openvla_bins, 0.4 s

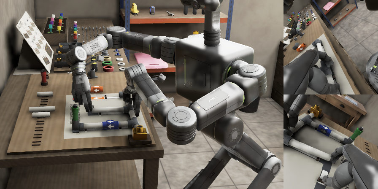R -219 49 1630, 18 90 39, 12 38 -92, 43, tips 14 18 124, 20 76 125, 6 75 125, -10 40 66, -22 39 59. L -22 64 1603, -1 92 38, 13 38 -92, 52, tips 14 -13 124, 24 -80 126, 12 -80 125, -10 -40 66, -22 -39 59. Base. Camera 1571, 2 -92 -38

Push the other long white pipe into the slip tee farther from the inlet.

135 130 128 128 128 128 112 128 128 128 129 128 128 128 128 128 128 128 128 128 128 128 128 128 128 128 128 128 138 128 128 128 128 128 128 125 128 128 128 128 128 128 128 128 128 128 128
